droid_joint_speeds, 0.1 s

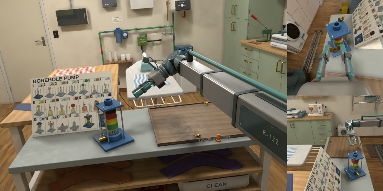R joints -10 93 177 177 59 -92 -83, 817 327 218, -15 84 -51, 99 13 -8, 30. Torso joints 663. Camera -205 356 581, 94 -5 -35, -9 -99 -8

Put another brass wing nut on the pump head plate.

[-0.12, -0.29, -0.018, -0.018, 1.00, 0.24, -0.42, 0.77, 0.000]
